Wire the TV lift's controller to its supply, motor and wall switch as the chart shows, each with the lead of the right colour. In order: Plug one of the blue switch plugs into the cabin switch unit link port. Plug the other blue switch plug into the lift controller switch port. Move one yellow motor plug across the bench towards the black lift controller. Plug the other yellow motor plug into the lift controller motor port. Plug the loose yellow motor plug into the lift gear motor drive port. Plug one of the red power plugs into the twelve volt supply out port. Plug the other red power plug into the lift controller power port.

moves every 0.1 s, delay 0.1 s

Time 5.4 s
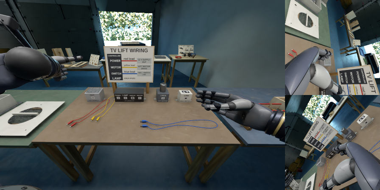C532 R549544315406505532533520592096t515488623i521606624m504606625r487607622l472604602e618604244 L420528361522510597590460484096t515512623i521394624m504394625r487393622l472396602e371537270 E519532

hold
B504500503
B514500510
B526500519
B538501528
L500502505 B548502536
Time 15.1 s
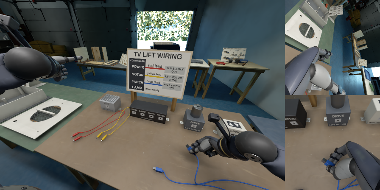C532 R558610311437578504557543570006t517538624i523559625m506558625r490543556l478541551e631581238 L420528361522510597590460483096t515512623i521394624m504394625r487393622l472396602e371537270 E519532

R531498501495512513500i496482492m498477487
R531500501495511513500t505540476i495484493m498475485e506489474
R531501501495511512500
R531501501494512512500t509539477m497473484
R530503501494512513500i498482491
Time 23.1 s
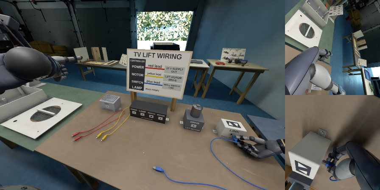C532 R626619331418511557511599496006t514537623i527558625m507559624r490543556l478541551e633583230 L420527361522510597590460483096t515512623i521394624m504394625r487393622l472396602e371537271 E519532

hold
hold
hold
Rm500477487
hold
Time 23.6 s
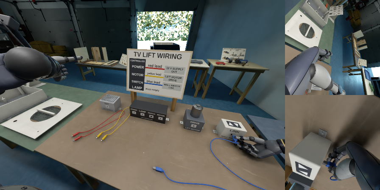C532 R626619331418511557511599496006t512538623i526558624m504560625r490543556l478541551e633583230 L420527361522510597590460483096t515512623i521394624m504394625r487393622l472396602e371537271 E519532

R500497505
R500497503
R500499499
R500500495t514540475m497475486
R501501493 L501499500
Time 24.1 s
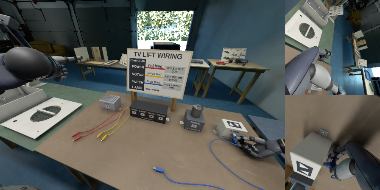C532 R626619331419510557511599497005t509539623i526556624m508561625r490543556l478541551e633582228 L420528361522510597590460484096t515512623i521394624m504394625r487393622l472396602e371537270 E519532

R501502493 L501499500
R501501497
R501500502
R501500505t514541474m498475485
R501500505
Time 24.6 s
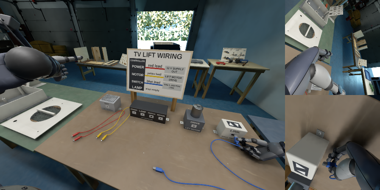C532 R626619329419510558510599497005t510538623i526556624m506561625r490543556l478541551e633582227 L420527361522511597590460484096t515512623i521394624m504394625r487393622l472396602e371536270 E519532

R501500504
R500500504 L499500499
R500499504
R501499505
R501499505
